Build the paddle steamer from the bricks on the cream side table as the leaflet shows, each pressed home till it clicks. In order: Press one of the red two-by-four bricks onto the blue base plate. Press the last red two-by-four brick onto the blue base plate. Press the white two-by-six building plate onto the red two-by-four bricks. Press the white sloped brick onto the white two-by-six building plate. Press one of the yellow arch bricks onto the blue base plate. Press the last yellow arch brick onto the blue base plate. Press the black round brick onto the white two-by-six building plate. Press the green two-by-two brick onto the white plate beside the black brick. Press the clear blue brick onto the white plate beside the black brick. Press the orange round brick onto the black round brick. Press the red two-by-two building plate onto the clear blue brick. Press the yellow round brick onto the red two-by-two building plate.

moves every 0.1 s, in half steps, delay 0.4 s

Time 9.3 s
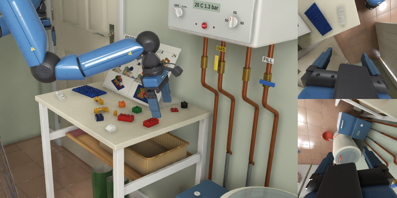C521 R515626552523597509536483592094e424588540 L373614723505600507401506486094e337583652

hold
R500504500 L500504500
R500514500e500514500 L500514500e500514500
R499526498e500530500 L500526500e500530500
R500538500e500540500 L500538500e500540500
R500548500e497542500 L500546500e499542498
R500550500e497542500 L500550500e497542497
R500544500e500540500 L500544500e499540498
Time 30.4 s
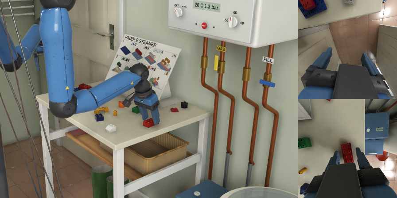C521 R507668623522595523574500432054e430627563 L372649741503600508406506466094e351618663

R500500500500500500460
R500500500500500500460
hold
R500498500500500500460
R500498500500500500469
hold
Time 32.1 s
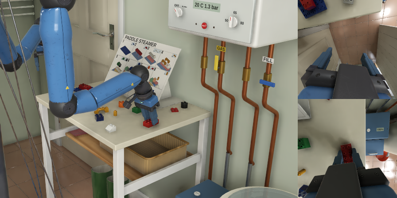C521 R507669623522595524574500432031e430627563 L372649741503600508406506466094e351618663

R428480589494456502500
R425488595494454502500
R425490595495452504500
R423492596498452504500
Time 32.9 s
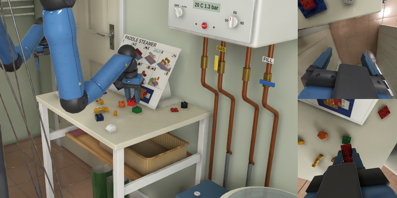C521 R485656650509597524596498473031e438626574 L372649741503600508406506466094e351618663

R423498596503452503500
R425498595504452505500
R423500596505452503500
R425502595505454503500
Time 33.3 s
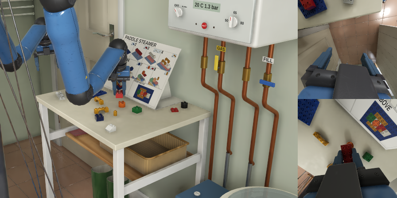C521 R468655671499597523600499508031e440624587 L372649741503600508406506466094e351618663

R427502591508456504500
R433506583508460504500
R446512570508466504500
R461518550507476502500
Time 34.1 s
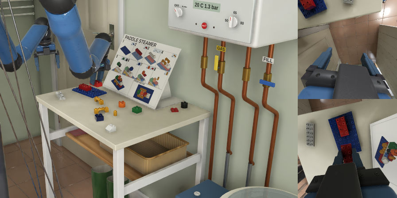C521 R436657710478595522572501569031e438608619 L372649741503600508406506466094e351618663

hold
R502506499
R502512499
R502514499
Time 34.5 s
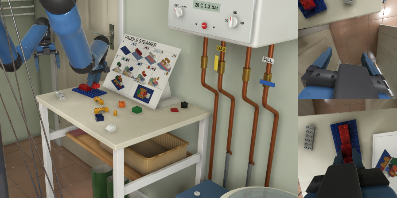C521 R433660714476595522567499574031e437605622 L372649741503600508406506466094e351618663

R502514499
R500516500
R498518501
R498512501
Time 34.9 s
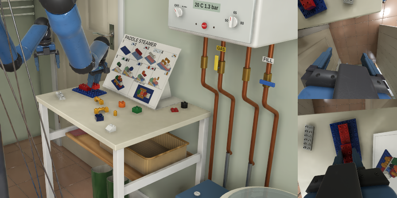C521 R433662714477595522567499574031e437606622 L372649741503600508406506466094e351618663

hold
hold
hold
R500502500500498500500
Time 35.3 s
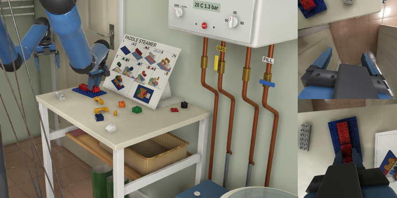C521 R433665714476595522567499574031e437605622 L372649741503600508406506466094e351618663

R498506501
R499512498
R499520496
R498532491497500500500
R498542488
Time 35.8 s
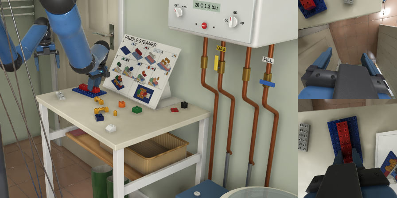C521 R433666714476595522567499574031e437605622 L372649741503600508406506466094e351618663

R498540488
hold
hold
R499520493
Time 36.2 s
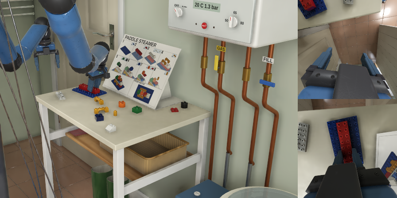C521 R433668715476594523567498575031e437605622 L372648740504600508406506466094e351617663

R500504497496500501510
R500500500
hold
hold
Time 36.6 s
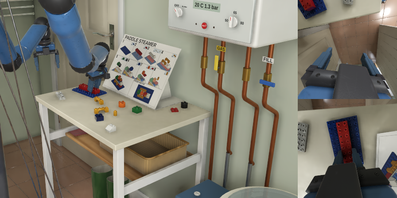C521 R433668715476594524567498575031e438605622 L371648740504600508406506466094e351617663

R499500496
hold
hold
hold
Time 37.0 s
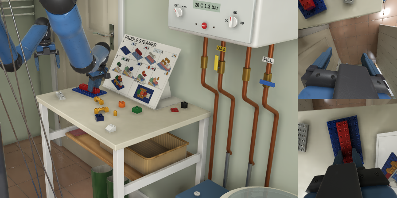C521 R433668715475594523566499575031e438605622 L372649741503600508406506466094e351618663

R500496500500500500513
R499478498500502500500
R492460496500504500500
R474460487500508500500
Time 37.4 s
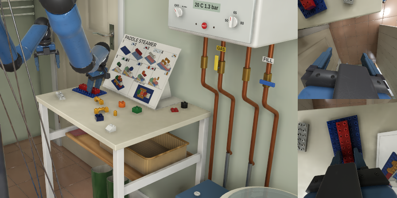C521 R433668714476594522567500575041e438605622 L372649741503600508406506466094e351618663

R454468475499514498500
R433474465500522500500
R417476459500528500500
R408480456500530500500
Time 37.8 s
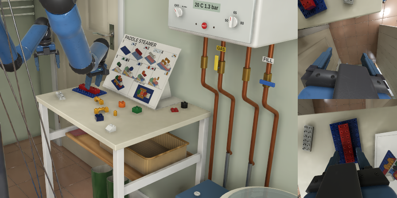C521 R431662714476594523568500573054e437606622 L372649741503600508406506466094e351618663

R404484455501532502500
R414494461501528502500
R428506471501522502500
R451520488501516502500
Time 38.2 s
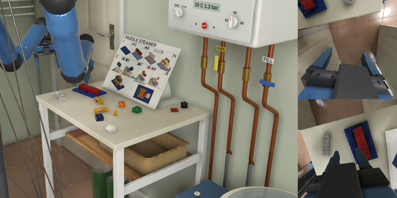C521 R418657707480595526579499562054e430613613 L372649741503600507406506466094e351618663

R473532501500508503500
R488524504
hold
hold
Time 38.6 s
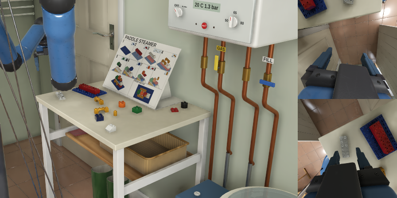C521 R398656698486594531591499542054e422617604 L372649741503600508406506466094e351617663

hold
hold
R498514504
R496528508
R495536509
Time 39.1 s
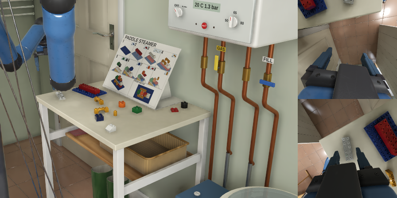C521 R396660699486594531592500540054e421617604 L372649741503600508406506466094e351618663

R496538511
R496532511
R496522508
R498510504
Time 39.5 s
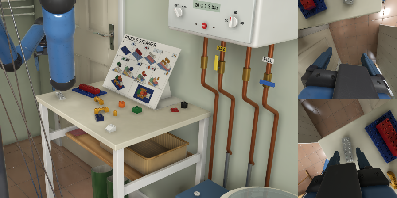C521 R395663700486594531591500540054e421617604 L372649741503600508406506466094e351618663

hold
hold
R499500498502500499460
R499500498502500499460
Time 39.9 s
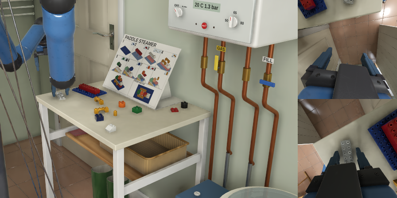C521 R394670702486594531591500540054e421616606 L372649741503600508406506466094e351618663

R500500500500500500460
hold
R500500500500500500462
hold
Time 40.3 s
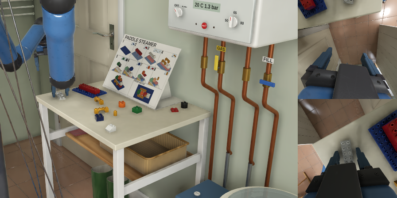C521 R394670702486594532591500541054e420616606 L372649741503600508406506466094e351618663

hold
hold
hold
hold
hold
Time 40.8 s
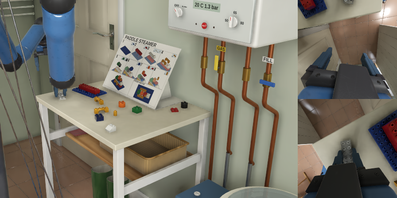C521 R394670702486594532591500541031e420616606 L372649741503600508406506466094e351618663

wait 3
R500478500
R503456503
R514450511500494500500
R530454522499486498500
R553466537499478498500
R569476550498472501500
R577484556500468500500
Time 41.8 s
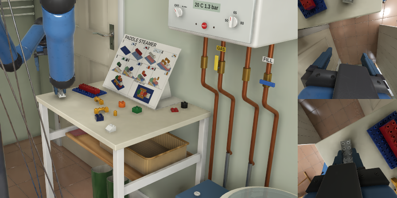C521 R394666703486594532591500540031e420616606 L372649741503600508406506466094e351618663

R580488556502466499500
R570496548503470500500
R557504539503476500500
R536518525502484499500
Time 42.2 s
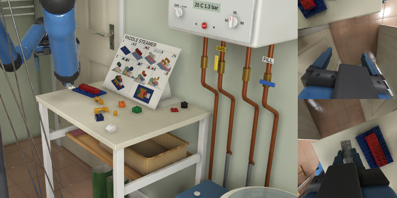C521 R403659709483594529585500552031e425611615 L372649741504600508406506466094e351618663

R519526513500492500500
R507518505
hold
hold
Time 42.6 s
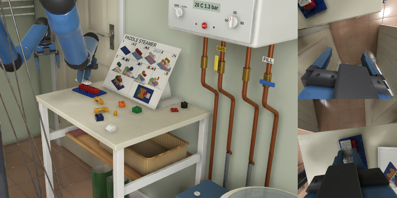C521 R420657721475594524569500572031e432601627 L372649741503600508406506466094e351618663

hold
hold
R500506497
R502510499
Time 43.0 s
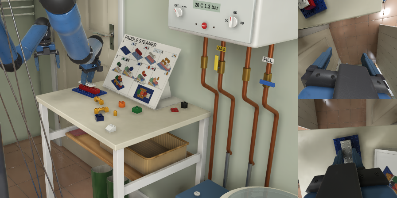C521 R423661723474594523566500575031e434598630 L372649741503600508406506466094e351618663

R502508499
R500500500
hold
hold
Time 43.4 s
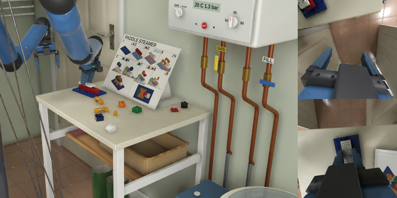C521 R423662723474594523566500575031e434598630 L372649741503600508406506466094e351618663

R500500500
R500504500
R499514498
R499522496
R500538490499500498500
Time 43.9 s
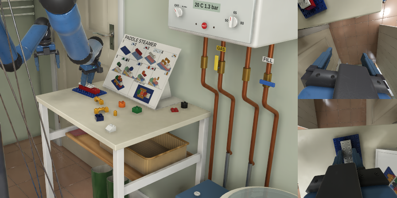C521 R423663723474594523566500575031e434598630 L372649741503600508406506466094e351618663

R499552486
R499554486493498501500
hold
hold
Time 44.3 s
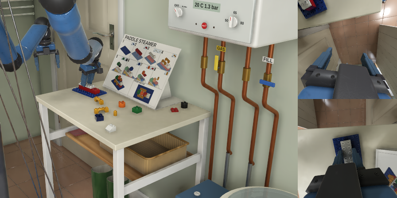C521 R423663723474594524566499575031e434598630 L372648740503600508406506466094e351617663

hold
R499522493496500498500
R500506497497500500510
R500502500
